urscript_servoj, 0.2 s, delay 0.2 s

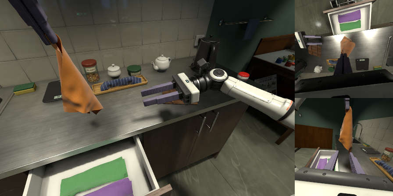R joints 40 64 -40 97 145 -57 -76, 494 -165 1078, 20 96 -18, 98 -21 0, 44. L joints 141 10 -116 58 137 -90 42, 526 52 1289, 23 -16 -96, 3 99 -16, 2. Torso joints 382. Base. Head -22 38. Camera 150 -32 1364, 73 -30 -62, -37 -93 0
servoj([0.7061, 1.1108, -0.7007, 1.6898, 2.5249, -0.9941, -1.3304]) # right
rq_move(167) # right
servoj([2.4620, 0.1769, -2.0284, 1.0127, 2.3983, -1.5703, 0.7338]) # left
rq_move(251) # left
set_torso([0.382])
set_base([0.000, 0.000, 0.0000])
set_head([-0.3842, 0.6631])

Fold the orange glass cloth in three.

servoj([2.4522, 0.2470, -2.0015, 1.0721, 2.4193, -1.5078, 1.0147]) # left
rq_move(247) # left
set_head([-0.3822, 0.6647])
